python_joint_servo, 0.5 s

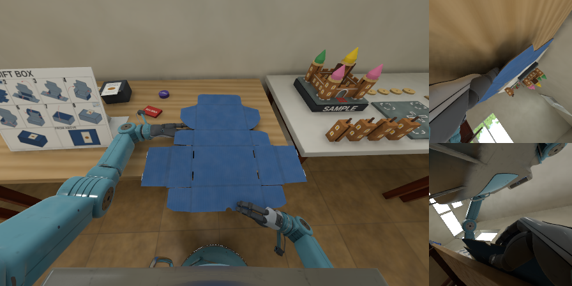R joints -10 10 -3 84 133 -87 -130, 296 -86 783, 36 92 -15, -7 19 98, 23, tips 15 28 125, 20 66 125, 4 66 125. L joints 48 14 -10 44 109 -87 81, 594 121 906, 8 -78 62, -7 62 79, 28, tips 56 -104 74, 26 -141 100, 5 -153 102. Torso joints 252. Base. Head 0 52. Camera 166 0 1300, 62 0 -78, 0 -100 0
right.servo_j([-0.173, 0.180, -0.051, 1.469, 2.314, -1.524, -2.268])
right.gripper.move(0.023)
right.move_thumb(0.015, 0.028, 0.125)
right.move_index(0.020, 0.066, 0.125)
right.move_middle(0.004, 0.066, 0.125)
left.servo_j([0.838, 0.250, -0.174, 0.772, 1.907, -1.526, 1.418])
left.gripper.move(0.028)
left.move_thumb(0.056, -0.104, 0.074)
left.move_index(0.026, -0.141, 0.100)
left.move_middle(0.005, -0.153, 0.102)
torso.move(0.252)
base.move(0.000, 0.000, 0.000)
head.move(0.001, 0.901)

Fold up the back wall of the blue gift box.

right.servo_j([-0.252, 0.235, -0.029, 1.566, 2.359, -1.476, -2.204])
right.gripper.move(0.024)
right.move_thumb(0.015, 0.027, 0.125)
right.move_index(0.021, 0.066, 0.126)
right.move_middle(0.004, 0.067, 0.125)
left.servo_j([0.834, 0.251, -0.174, 0.783, 1.907, -1.523, 1.424])
left.move_thumb(0.056, -0.104, 0.075)
left.move_index(0.027, -0.143, 0.097)
left.move_middle(0.005, -0.153, 0.103)
torso.move(0.251)
